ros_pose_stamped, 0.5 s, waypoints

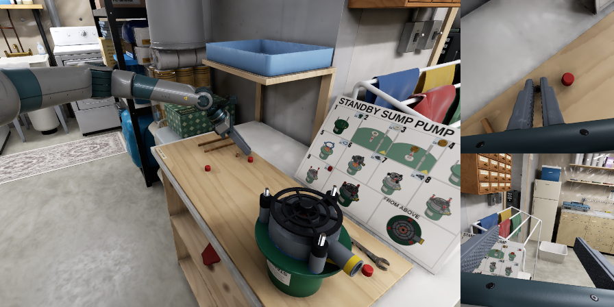R 520 -381 537, 98 19 -7, 18 -98 -3, 128. L 772 379 31, 52 -31 -80, -51 -86 0, 12. Base. Camera 298 -293 491, 44 74 -50, 86 -52 -1
right_pose: {position: {x: 0.5201, y: -0.3806, z: 0.5368}, orientation: {x: -0.730, y: -0.057, z: -0.677, w: 0.075}}
right_gripper: {position: 0.1280}
left_pose: {position: {x: 0.7715, y: 0.3786, z: 0.0311}, orientation: {x: 0.915, y: -0.250, z: 0.306, w: 0.084}}
left_gripper: {position: 0.0117}
base: {forward: 0.0000, left: 0.0000, turn_left: 0.000}

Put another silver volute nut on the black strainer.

right_pose: {position: {x: 0.5199, y: -0.3807, z: 0.5370}, orientation: {x: -0.730, y: -0.057, z: -0.677, w: 0.075}}
left_pose: {position: {x: 0.7561, y: 0.3564, z: 0.0735}, orientation: {x: 0.915, y: -0.250, z: 0.306, w: 0.083}}
left_gripper: {position: 0.0000}
base: {forward: 0.0000, left: -0.0001, turn_left: 0.000}
